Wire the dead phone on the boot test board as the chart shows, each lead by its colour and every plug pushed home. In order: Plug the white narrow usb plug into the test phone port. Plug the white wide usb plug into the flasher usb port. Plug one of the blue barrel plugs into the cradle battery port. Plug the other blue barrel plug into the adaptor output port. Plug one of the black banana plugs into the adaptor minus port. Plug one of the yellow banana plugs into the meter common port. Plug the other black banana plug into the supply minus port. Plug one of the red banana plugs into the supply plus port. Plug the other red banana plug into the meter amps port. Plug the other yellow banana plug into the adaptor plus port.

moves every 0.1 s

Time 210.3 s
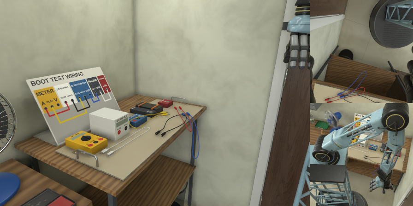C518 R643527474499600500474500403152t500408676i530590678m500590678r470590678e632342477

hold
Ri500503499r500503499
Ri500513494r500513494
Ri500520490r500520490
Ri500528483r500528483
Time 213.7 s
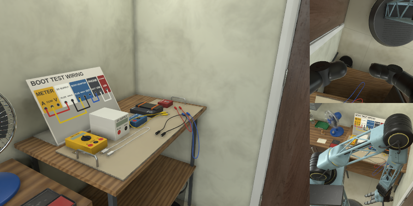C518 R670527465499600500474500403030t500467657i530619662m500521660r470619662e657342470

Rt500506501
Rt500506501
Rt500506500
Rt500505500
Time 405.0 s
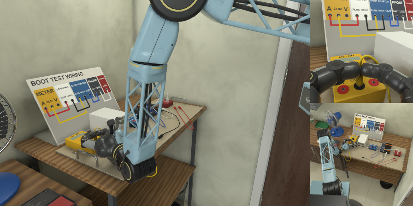C518 R444593437436502577577502564000t500487658i530603673m500509660r470603673e511478371

hold
Rt500508495m500487492r500495502
Rt500509495i500495502m500486492r500494503
Ri500496502m500486491r500496502
Ri500512493r500512493
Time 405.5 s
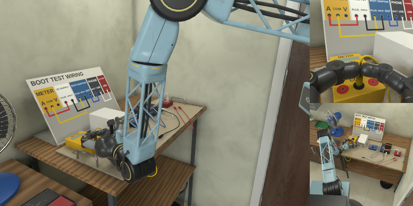C518 R444593437436502577577502564000t500487658i530600674m500508660r470601673e511478371

Ri500514492r500514492
Ri500513492r500513492
R500500500499500500500i500513491r500513491
Ri500513490r500511491
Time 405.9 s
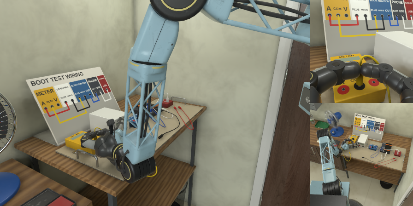C518 R443593437436503577577502564000t500487658i530617663m500508660r470618663e511478371

R500500500500500500500i500512490r500510492
Ri500506494r500506495
hold
hold
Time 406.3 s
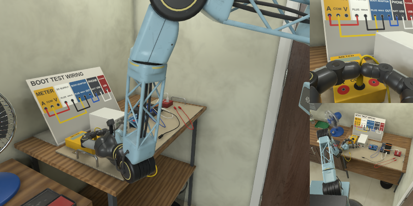C518 R443593437436502577577502564000t500487658i530625656m500508660r470626656e511478371

hold
R500501500
R500502500
R500504500
R501505500
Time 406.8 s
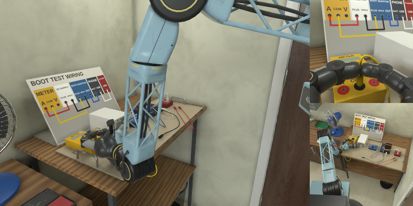C518 R443593437436502577577502564000t500487658i530626655m500508660r470625657e511479371

R501507500
hold
R501508499r500502498
R501509499
